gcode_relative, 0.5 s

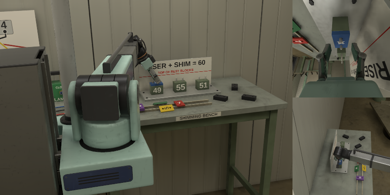R 381 782 93, 49 1 -87, -1 100 0, 56. Base. Camera -3 -839 578, 18 93 -33, 98 -21 -4

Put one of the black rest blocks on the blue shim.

G91 G1 X61.0 Y-42.2 Z17.7 A0.0 B0.0 C10.9 S56.3
